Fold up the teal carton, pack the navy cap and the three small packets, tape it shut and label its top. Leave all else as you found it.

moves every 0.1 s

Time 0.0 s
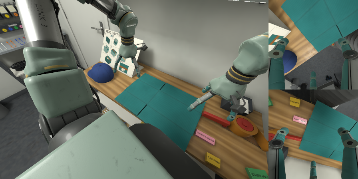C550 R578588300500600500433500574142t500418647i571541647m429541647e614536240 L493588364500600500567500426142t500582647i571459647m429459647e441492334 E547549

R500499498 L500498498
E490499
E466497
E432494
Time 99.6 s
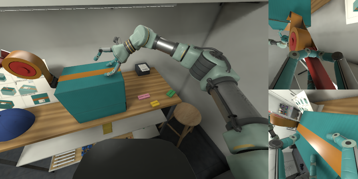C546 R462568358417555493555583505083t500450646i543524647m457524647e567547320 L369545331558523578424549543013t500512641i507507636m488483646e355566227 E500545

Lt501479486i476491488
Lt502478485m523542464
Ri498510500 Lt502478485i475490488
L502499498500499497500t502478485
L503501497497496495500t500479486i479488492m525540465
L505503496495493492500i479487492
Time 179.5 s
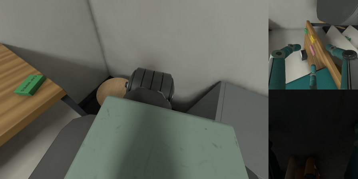C555 R514759349494599514403498476142t500391627i595555629m405556629e516634318 L410536200502542591549578462079t500548647i541477646m459476647e442545095 E425554

R507499499m498500499
R507499499
Rm501498502
Rm502497503
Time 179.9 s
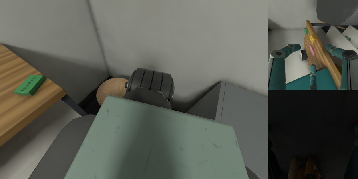C555 R516759349495599514403498477142t500391627i595555629m402558625e517634319 L410536200502542591549578462079t500548647i541477646m459476647e442545095 E425554

Rm503496504
Rm504496504
Rm504496504
Rm503496503
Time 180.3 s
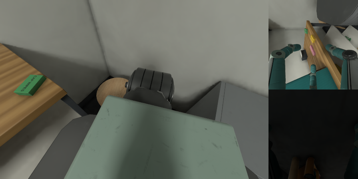C555 R516759349495599514403498477142t500391627i595555629m406554630e518634319 L410536200502542591549578462079t500548647i541477646m459476647e442545095 E425554

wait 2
Rm498499499
Rm498500499
R502500499m497500498
R503499499m498500499
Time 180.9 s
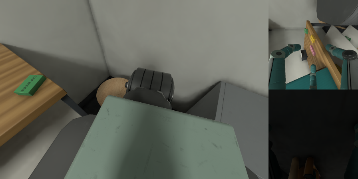C555 R516759348495599514403498477142t500391627i595555629m405554629e518634319 L410536200502542591549578462079t500548647i541477646m459476647e442545095 E425554

R504499498m498500499
R505499499m499500499
R505499498499501500500
R506499499
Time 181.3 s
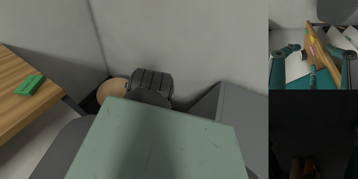C555 R518759348495599514403498477142t500391627i595555629m405555629e519633320 L410536200502542591549578462079t500548647i541477646m459476647e442545095 E425554

R507499498
R506499499m499500499
R504499499
hold
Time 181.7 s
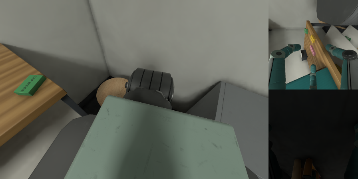C555 R519759347495599513403499478142t500391627i595555629m405554629e520633320 L410536200502542591549578462079t500548647i541477646m459476647e442545095 E425554

Rm498501498
hold
hold
R501494498499498501500m499501499
R502487495500495501500
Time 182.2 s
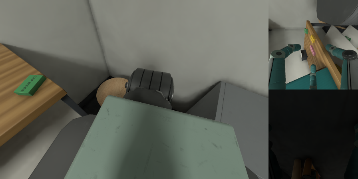C555 R520758347495599513403498477142t500391627i595555629m405555629e521633321 L410536200502542591549578462079t500548647i541477646m459476647e442545095 E425554

R506477492500492500500e530469545
R507469488501489500500e532464547
R507470489502490501500e525469537
Re517480522
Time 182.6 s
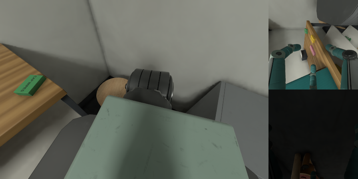C555 R522750344494599514406499467142t500391627i595555629m404555628e530623334 L410537200502542591549578462079t500548647i541477646m459476647e442545095 E425554

R501489495500497501500
hold
R500498500
hold
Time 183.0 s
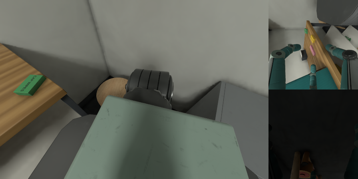C555 R522748343493599514406498466142t500391627i595555629m404555628e532620337 L410536200502542591549578462079t500548647i541477646m459476647e442545095 E425554

hold
Rt500501501i499500501m502499501
Rt500508507i493496507m508496507
Rt500517514i484491513m516491513
Rt500523516i479488515m520488515
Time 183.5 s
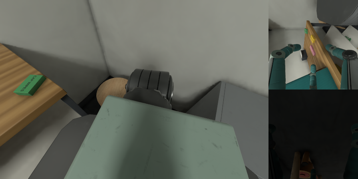C555 R522748343493599513406498466142t500400635i589551635m412551635e532620337 L410536200502542591549578462079t500548647i541477646m459476647e442545095 E425554

Rt500518512i482490512m517490512
Ri489494506
Rt500504502
hold
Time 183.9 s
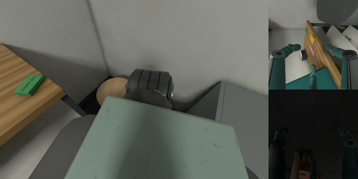C555 R522748343493599513406498466142t500417646i572542646m428542646e532620337 L410536200502542591549578462079t500548647i541477646m459476647e442545095 E425554

Rt500501500m502499500
Rt500504501i495497502m506497502
R500499500t500515505i480488506m520488506
R500498500t500505502i492495503m507496503
Rt500515503i480488503m520489503
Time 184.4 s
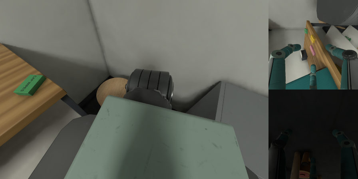C555 R522748343493599513406498466122t500428650i558534651m442534651e532620337 L410536200502542591549578462079t500548647i541477646m459476647e442545095 E425554

Rt500495498i507504497m492505497
Rt500507500i490495500m509495500
Rt500492496i513508495m488507495
Rt500508500i492496500m507495500
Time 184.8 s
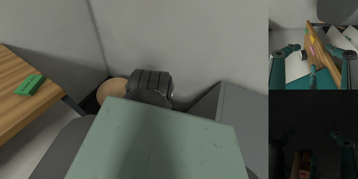C555 R522748343493599513406498466114t500431649i554532650m445532651e532620337 L410536200502542591549578462079t500548647i541477646m459476647e442545095 E425554

R500499500t500496497i509505496m492505496
R500498500t500498498m493504497
R500498500501499500500t500498498i506503497m493504497
R500498500503497500500t500502500i502501499
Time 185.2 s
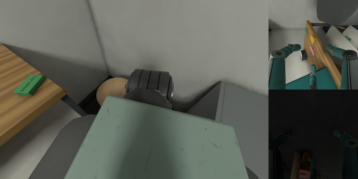C555 R522748343493599514406498465127t500429647i561536647m438536647e532620337 L410536200502542591549578462079t500548647i541477646m459476647e442545095 E425554

R500498499504495501500t500504500i497498500m503498500
R500498499505494501500i496498500m504498500
R500498499505493501500t500504500i496498500m504498500
R500498499505493501500t500502500i496498500m503498500
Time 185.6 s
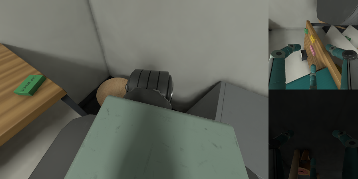C555 R522748343492598518408500460119t500434647i558534647m441534647e534620336 L410536200502542591549578462079t500548647i541477646m459476647e442545095 E425554

R500499499505493501500i496497500m503498500
R500499500505494501500t500502500i496497500m504498500
R501499500505494501500i496497500m504498500
R501499500505494501500t500503500i495498500m504497500
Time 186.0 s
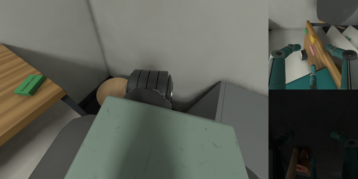C555 R522747343490597522411501453110t500436647i553530647m445532647e535621335 L410536200502542591549578462079t500548647i541477646m459476647e442545095 E425554

R500499501505493501500t500508500i495498500m504498500
R498499503506493501500t500504500i495498500m504497500
R497498505506493500500t500508500i496497500m504498500
R496498506506494500500t500502500i496497500m504497500
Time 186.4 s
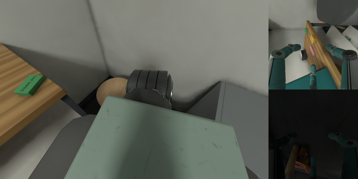C555 R521747344487595527415504447098t500443647i548528647m450529647e536622333 L410536200502542591549578462079t500548647i541477646m459476647e442545095 E425554

R496498507505494501500t500508500i496497500m504498500
R496499507505493501500t500502500i496498500m505497500
R497499507505493501500t500507500i495498500
R496499507505493501500t500501500i496498500m505497500
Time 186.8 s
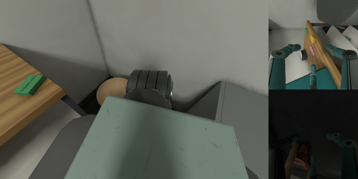C555 R520747346485594531419506441086t500449647i543525647m455526647e536622332 L410536200502542591549578462079t500548647i541477646m459476647e442545095 E425554

R496499507505494501500t500504500i496497500m504498500
R496499507505494501500t500504500i496497500m505497500
R496499507505494501500t500505500i496497500m504498500
R496499507505493501500t500505500i496498500m505497500
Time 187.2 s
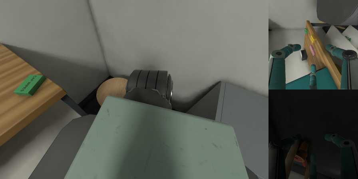C555 R519747349482592535423509437076t500453647i539522647m459523647e536623331 L410536200502542591549578462079t500548647i541477646m459476647e442545095 E425554

R496499507505493501500t500505500i496498500m504498500
R496499507505493500500t500505500i496498500m505497500
R496500507505493500500t500505500i496498500m505497500
R496500507506493501500t500506500i496498500m505497500
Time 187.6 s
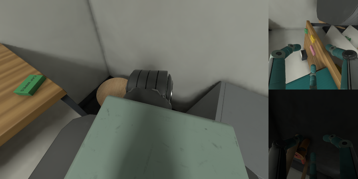C555 R517747351478590539428512431063t500460647i534519647m465520647e536624330 L410536200502542591549578462079t500548647i541477646m459476647e442545095 E425554

R496500507505494501500t500506500i496498500m505497500
R496500507505494501500t500506500i496497500m505497500
R496499508505494501500t500506500i496497500m505497500
R496500507505493501500t500505500i496498500m505497500
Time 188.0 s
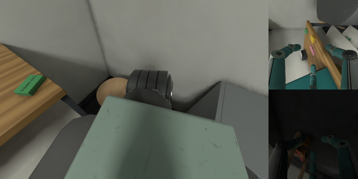C555 R516747354475587542433516427050t500468647i529516647m471517647e535625328 L410536200502542591549578462079t500548647i541477646m459476647e442545095 E425554

R496500507504494501500t500502499i498499499m502499499
R496500507503496500500t500509497i489494496m511494496
R497500506t500501500i498499500m501499500
R498499504t500505498i494497498m507496498
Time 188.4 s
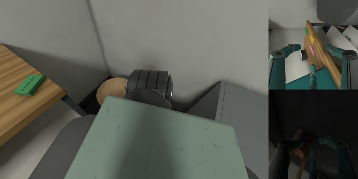C555 R515747356472585544437518425035t500475645i522513645m478513645e534627327 L410536200502542591549578462079t500548647i541477646m459476647e442545095 E425554

Rt500496501i503502502m497502502
hold
hold
hold
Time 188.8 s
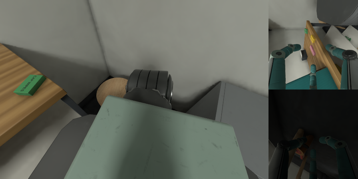C555 R514747356473585544437519425040t500472646i524514646m476514646e534627327 L410536200502542591549578462079t500548647i541477646m459476647e442545095 E425554

R499500501
R498501503
R497502504
R496502505
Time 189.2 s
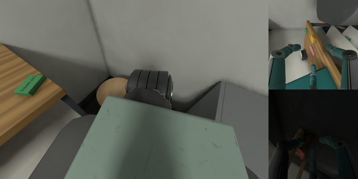C555 R514747357472585544437519425041t500471646i525514647m476514647e533627327 L410536200502542591549578462079t500548647i541477646m459476647e442545095 E425554

R496502505
R496502505
R497502505
R496502505
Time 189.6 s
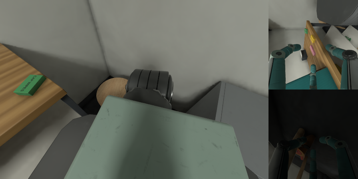C555 R513748359473585544437519425041t500471646i525514647m476514647e531628326 L410536200502542591549578462079t500548647i541477646m459476647e442545095 E425554

R496502506
R496502506501500501500
R496502506
R496502505
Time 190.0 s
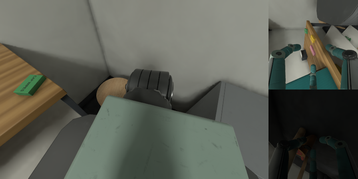C555 R511749361472585545437519425041t500471646i525514647m476514647e529629324 L410536200502542591549578462079t500548647i541477646m459476647e442545095 E425554

R496502505
R496502505
R497502505
R497502505
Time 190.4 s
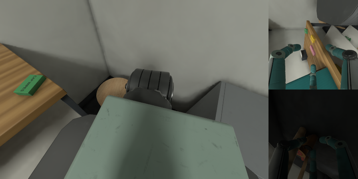C555 R510750362472585545437519425041t500471646i525514647m476514647e526631322 L410536200502542591549578462079t500548647i541477646m459476647e442545095 E425554

R497502504
R496502504
R497502504
R497502504
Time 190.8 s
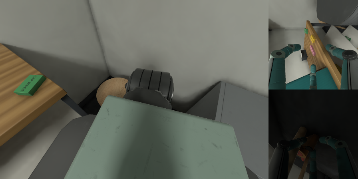C555 R509751363472585545437519425041t500471646i525514647m476514647e523633320 L410536200502542591549578462079t500548647i541477646m459476647e442545095 E425554

R497501503
hold
hold
hold
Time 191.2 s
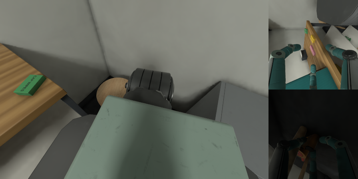C555 R509751364472585545437519425041t500471646i525514647m476514647e521634317 L410536200502542591549578462079t500548647i541477646m459476647e442545095 E425554

hold
Rt500504500i496498500m505497500
Rt500511500i490494500m511494500
Rt500511500i490494500m511494500
Rt500511500i490494500m505497500
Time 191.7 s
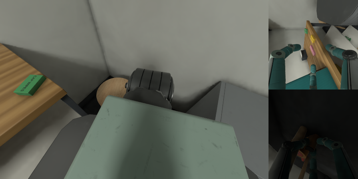C555 R509751364472585545437519425023t500480647i517510647m483510648e521634317 L410536200502542591549578462079t500548647i541477646m459476647e442545095 E425554

Rt500499500i495497500m501499499
Rt500504497i494496496m508494495
R500499501t500511494i487492491m517489490
Rt500514494i487492492m517489491
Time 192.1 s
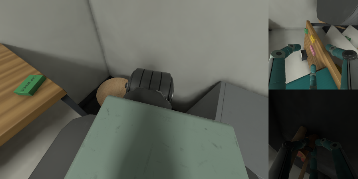C555 R509751364472585545437519425019t500479647i512507645m486510646e521634317 L410536200502542591549578462079t500548647i541477646m459476647e442545095 E425554

Rt500515494i490494495m514489492
Rt500516492i495496497m508486493
R499499501500500500500t500513494i492495495m512487492
R500499500t500505498i493498497m509494495
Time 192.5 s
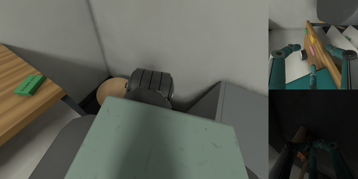C555 R509751364472585545437519425000t500491642i506501641m495503642e521634317 L410536200502542591549578462079t500548647i541477646m459476647e442545095 E425554

Rt500495505i505505506m494504505
Rt500496502i503504503m498502502
Rt500502499i496500499m504498498
Rt500505498i494497497m506496497
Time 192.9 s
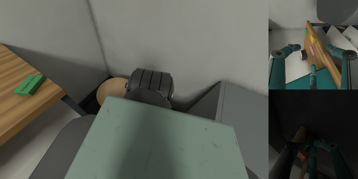C555 R509751364472585545437519425003t500488644i508505644m493504644e521634318 L410536200502542591549578462079t500548647i541477646m459476647e442545095 E425554

hold
R502500499i495498498
R505499495i496498498
R507496491t500501500i497499499m503499499
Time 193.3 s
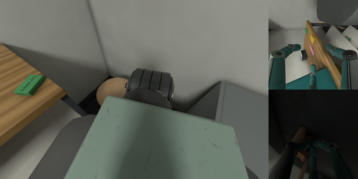C555 R509751364472585545437519425000t500490644i507503644m494503644e521634318 L410536200502542591549578462079t500548647i541477646m459476647e442545095 E425554

R511491485500501500500t500500501i499500500m500501500
R514486480499502500500t500497501i503503501m496503501
R517485477496507498500t500495502i505504502m494504502
R518485478492513496500i505503502
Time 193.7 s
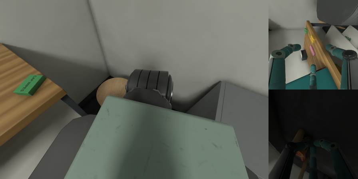C555 R514748358475586544434518427009t500487646i510506646m490506646e532628325 L410536200502542591549578462079t500548647i541477646m459476647e442545095 E425554

R517487480488519494500t500498501
R516489482484524493500
R516491482482528492500
R515491483481529491500
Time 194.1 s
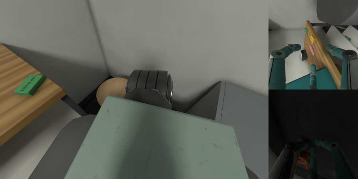C555 R519745352491594534418513444012t500486647i512507646m488507646e536621334 L410536200502542591549578462079t500548647i541477646m459476647e442545095 E425554

R515492484481529491500
R514492486482527491500
R511494488485523493500
R508495492490517495500
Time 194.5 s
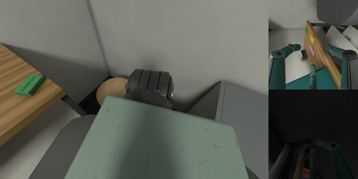C555 R524743347507598517407512466012t500486647i512507646m488507646e532616342 L410536200502542591549578462079t500548647i541477646m459476647e442545095 E425554

R505496496494510497500
hold
hold
hold
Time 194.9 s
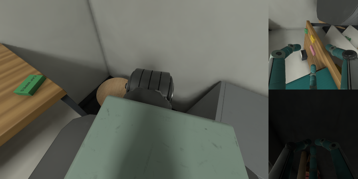C555 R525742346509599512405513472012t500486647i512507646m488507646e530615344 L410536200502542591549578462079t500548647i541477646m459476647e442545095 E425554

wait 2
Rt500493502i506504502m494503502
Rt500467506i528517506m471517506
Rt500439500i558534499m442534499
Rt500423482i569540484m431540484
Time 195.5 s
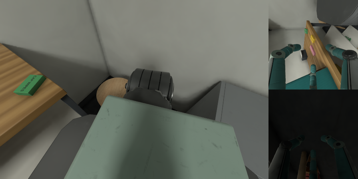C555 R525742346509599512405513472053t500464652i529517652m471517652e530615344 L410536200502542591549578462079t500548647i541477646m459476647e442545095 E425554

Rt500442477i556532476m445532476
Rt500467480
Rt500488491
hold
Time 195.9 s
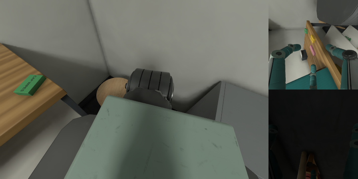C555 R525742346509599512405513472142t500396633i595555630m406554630e530615344 L410536200502542591549578462079t500548647i541477646m459476647e442545095 E425554

Rt500495494
Ri500500499
R499502502
R496506506
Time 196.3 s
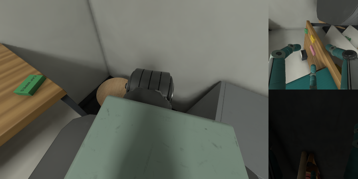C555 R525742346509599512405513472142t500392627i595555629m405555629e530615344 L410536200502542591549578462079t500548647i541477646m459476647e442545095 E425554

R492510511
R490512514
R490511515
R492509516
